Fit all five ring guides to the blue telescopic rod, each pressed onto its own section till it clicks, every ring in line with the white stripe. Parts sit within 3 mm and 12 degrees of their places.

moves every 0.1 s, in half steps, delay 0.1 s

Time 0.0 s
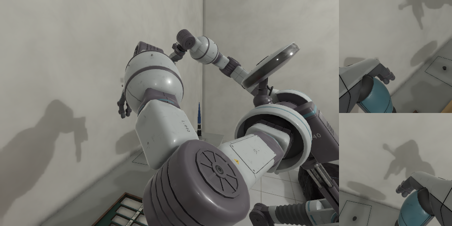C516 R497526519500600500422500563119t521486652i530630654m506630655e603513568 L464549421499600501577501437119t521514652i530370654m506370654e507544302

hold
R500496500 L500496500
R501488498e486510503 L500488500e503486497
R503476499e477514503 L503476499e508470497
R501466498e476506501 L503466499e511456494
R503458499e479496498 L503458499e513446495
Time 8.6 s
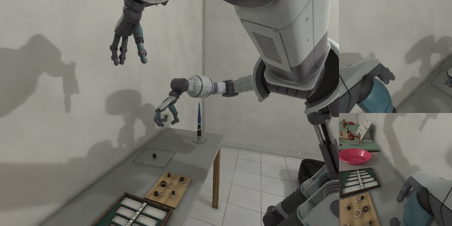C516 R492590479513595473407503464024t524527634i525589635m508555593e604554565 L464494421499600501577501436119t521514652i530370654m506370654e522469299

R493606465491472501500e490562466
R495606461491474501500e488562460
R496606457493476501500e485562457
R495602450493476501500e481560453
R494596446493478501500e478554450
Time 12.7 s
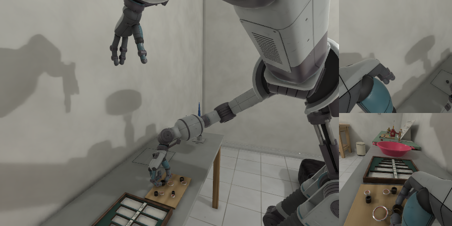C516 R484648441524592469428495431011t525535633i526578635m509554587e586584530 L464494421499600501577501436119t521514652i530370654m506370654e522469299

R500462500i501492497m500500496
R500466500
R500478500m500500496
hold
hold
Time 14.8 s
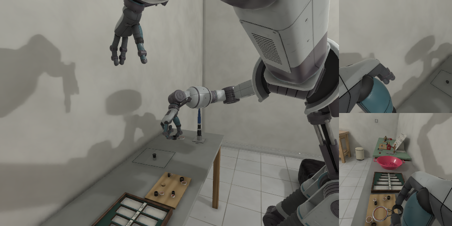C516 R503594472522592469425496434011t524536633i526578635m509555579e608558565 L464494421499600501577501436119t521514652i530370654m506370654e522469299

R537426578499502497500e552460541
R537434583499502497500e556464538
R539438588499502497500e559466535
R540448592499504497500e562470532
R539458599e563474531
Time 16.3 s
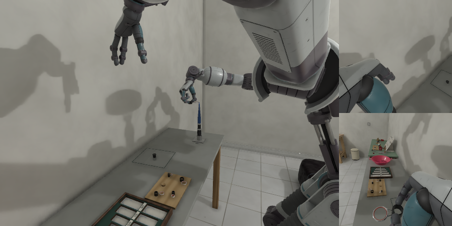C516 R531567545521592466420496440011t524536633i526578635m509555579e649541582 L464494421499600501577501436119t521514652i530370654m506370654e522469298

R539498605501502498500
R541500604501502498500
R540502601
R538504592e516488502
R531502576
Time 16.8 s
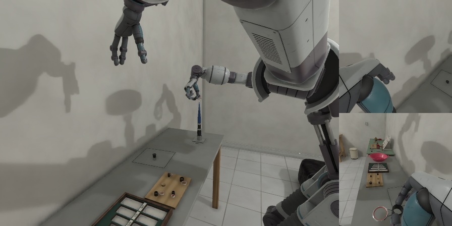C516 R543567575521592465419496442011t524536633i526578635m509555579e657539584 L464494421499600501577501436119t521514652i530370654m506370654e522469298

R520502550
R511502526
R504502510501502498500
hold
hold
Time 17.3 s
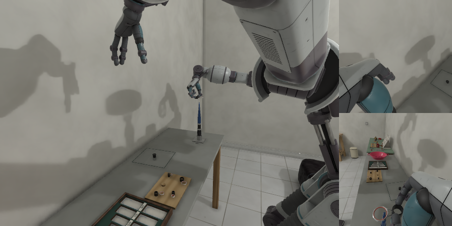C516 R547567585521591465418497442011t524536633i526578635m509555579e658538584 L463494421499600501577501436119t521514652i530370654m506370654e522469299

hold
R505504489
R511508479
R518514468
R522518464
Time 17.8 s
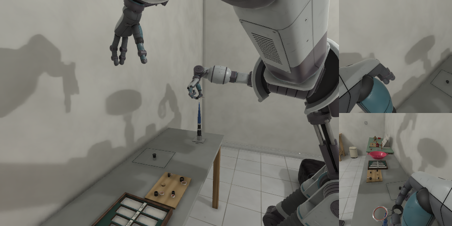C516 R548568582521591466418497442011t524536633i526578635m509555579e659538584 L463494421499600501577501436119t521514652i530370654m506370654e522469299

R518536473500498500500
R510552487e517514496
R502566496500500500500e508516497
R500570500
R500572500
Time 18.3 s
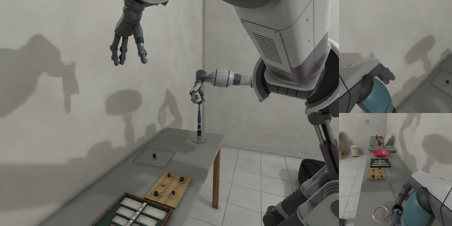C516 R551579577521592466419497442011t524536633i526578635m509555579e665542583 L464494421499600501577501436119t521514652i530370654m506370654e522469299

R500568500
R500558500
R500544500
R500530500
R500522500
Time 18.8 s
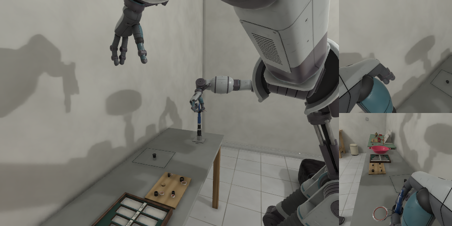C516 R551595577521592466419497442011t524536633i526578635m509555579e665549581 L464494421499600501577501436119t521514652i530370654m506370654e522469299

R500522500
R500526500e498504499
R501526498e498502499
R500520500
R500512500
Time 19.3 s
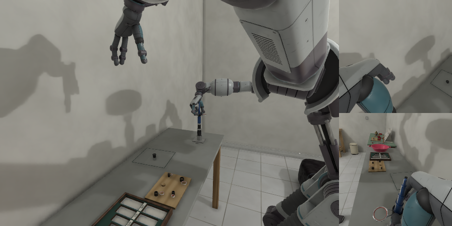C516 R551601577521592466419497442011t524536633i526578635m509555579e665550581 L464494421499600501577501436119t521514652i530370654m506370654e522469299

hold
hold
hold
Rt502514494i503486493m500500501
Rt503523490i504478488
Rt504525488i505476486
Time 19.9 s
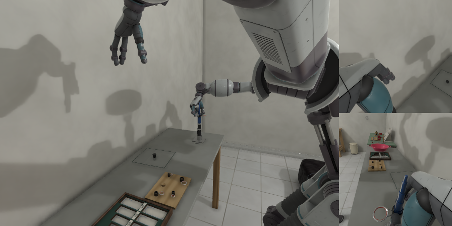C516 R551602577521592466419497442011t524536633i526578635m509555579e665550580 L464494421499600501577501436119t521514652i530370654m506370654e522469299

Rt504526488i503475486
Ri499476485m500501499
Rt505527487i503475485
hold
hold
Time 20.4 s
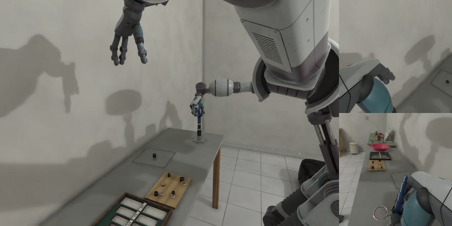C516 R551602577521592466419497442010t525536634i527577635m509556579e665550580 L464494421499600501577501436119t521514652i530370654m506370654e522469299

R500504500
R500510500
R501516498
R501522498
R503530499
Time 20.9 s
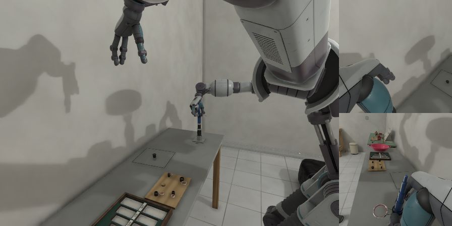C516 R551603577521592466419497442011t526536634i527577635m509556579e664550580 L464494421499600501577501436119t521514652i530370654m506370654e522469299

R503538499
R503544499
R503546499
Rt500527488i504476488
R503532499
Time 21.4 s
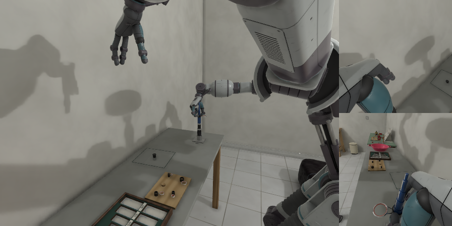C516 R551604577520592466419496442011t527535632i527577634m509556579e664551580 L464494420499600501577501436119t521514652i530370654m506370654e522469299

R503516499
R503502499
R503492499
R503492499
Rt501527486i504475485
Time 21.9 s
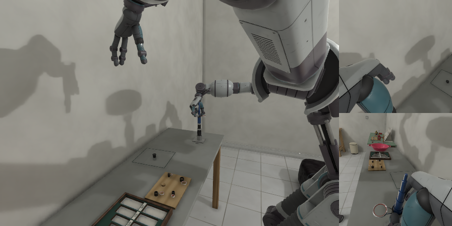C516 R551603577521592466419497442011t527536634i527577635m509556579e665551580 L463494421499600501577501436119t521514652i530370654m506370654e522469299

hold
hold
Rt501520490i503480489
Rt500507497i500493497
Rt500499500i499500500
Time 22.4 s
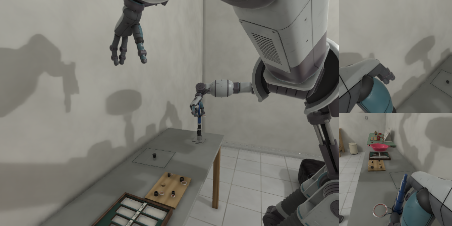C516 R551603577521592466418497443010t526537634i529577636m509556579e665551580 L463494421499600501577501436119t521514652i530370654m506370654e522469299

Ri497501500
Rt500499500i499501500
Ri499501500
Rt500497500i499503500
Rt500493501i498508499m500499504
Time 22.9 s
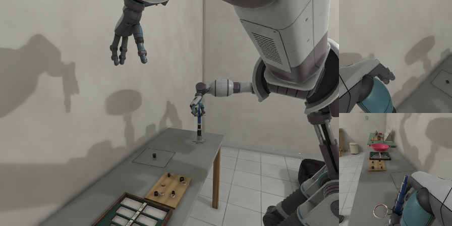C516 R551602577521592466419497442014t526534634i527580636m509556579e665551580 L464494421499600501577501436119t521514652i530370654m506370654e522469298

Rt499493499m500498508
Rt499498499i499504499m500498509
Rt499502499m500499509
R500504500499504502500m500500506
R501508498500506504500i500498500m500501505
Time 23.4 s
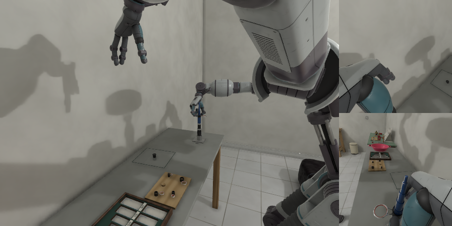C516 R551602577521592466418497442020t525529634i526586635m509554590e665551580 L464494421499600501577501436119t521514652i530370654m506370654e522469299

Rt499504499i500495500
Rm500500501
Rt499504500i500495500
Ri500495500
Rt500499500i500495500
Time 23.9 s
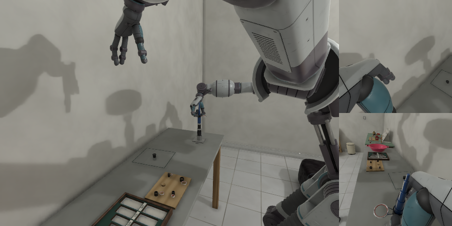C516 R551603577518592466417496444014t524534633i526581635m509554593e667551580 L464494421499600501577501436119t521514652i530370654m506370654e522469299

Rt500497500i500495500
Rt500500499i500499499
Rt501504499i501497498m500500498
Rt501508498i501494497m500499496
Rt501508498i501493497
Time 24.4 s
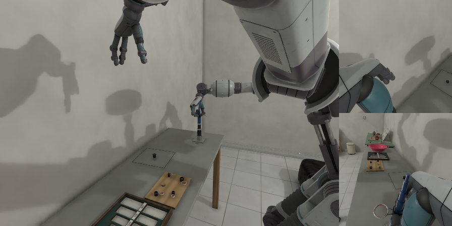C516 R551603577518592466417496444012t524534633i526577635m509554592e667551580 L463494421499600501577501436119t521514652i530370654m506370654e522469298

R500500500t500508498i501492497m500500496
Rt501508498m500500496
Rm500500496
Rm500500496
Rt501510496i502489495m500500496
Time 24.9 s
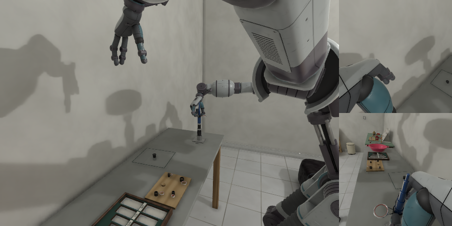C516 R551603577518592466417496444010t524535633i526577635m509554585e667551580 L464494421499600501577501436119t521514652i530370654m506370654e522469299

Rt502518492i504482491
Rt503525488i505476486m500501497
hold
Rt502526487i503475485m500501498
Rt503526487m500501498
